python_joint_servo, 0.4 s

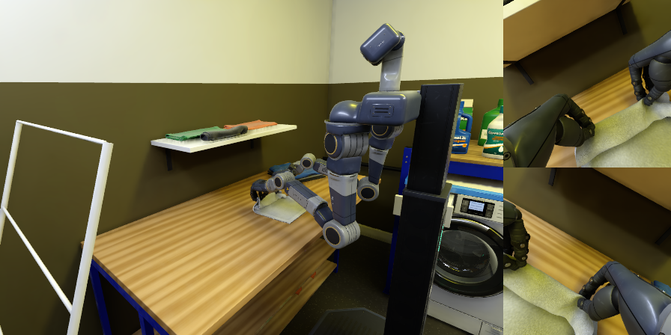R joints 11 14 -29 96 4 -56 20, 552 -70 851, 22 23 -95, 97 5 24, 0, tips 17 33 125, 21 49 125, 7 48 126, -13 47 122, -28 49 109. L joints -32 3 17 103 -3 -45 16, 532 72 864, 38 -23 -90, -92 1 -39, 0, tips 15 -41 125, 21 -48 125, 4 -54 127, -13 -47 121, -27 -48 109. Torso joints 580. Base. Camera -224 986 1354, 64 -72 -28, -75 -66 -3
right.servo_j([0.200, 0.248, -0.510, 1.676, 0.062, -0.984, 0.347])
right.gripper.move(0.000)
right.move_thumb(0.017, 0.033, 0.125)
right.move_index(0.021, 0.049, 0.125)
right.move_middle(0.007, 0.048, 0.126)
right.move_ring(-0.013, 0.047, 0.122)
right.move_little(-0.028, 0.049, 0.109)
left.servo_j([-0.558, 0.057, 0.304, 1.801, -0.048, -0.782, 0.274])
left.gripper.move(0.000)
left.move_thumb(0.015, -0.041, 0.125)
left.move_index(0.021, -0.048, 0.125)
left.move_middle(0.004, -0.054, 0.127)
left.move_ring(-0.013, -0.047, 0.121)
left.move_little(-0.027, -0.048, 0.109)
torso.move(0.580)
base.move(0.000, 0.000, 0.000)

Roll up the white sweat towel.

right.servo_j([0.209, 0.098, -0.512, 1.777, -0.052, -0.822, 0.355])
right.move_thumb(0.019, 0.064, 0.112)
right.move_index(0.019, 0.033, 0.118)
right.move_middle(0.005, 0.040, 0.121)
right.move_ring(-0.013, 0.046, 0.122)
right.move_little(-0.027, 0.049, 0.109)
left.servo_j([-0.558, 0.057, 0.304, 1.800, -0.049, -0.782, 0.275])
left.move_thumb(0.019, -0.071, 0.110)
left.move_index(0.019, -0.032, 0.117)
left.move_middle(0.005, -0.042, 0.121)
left.move_ring(-0.013, -0.046, 0.121)
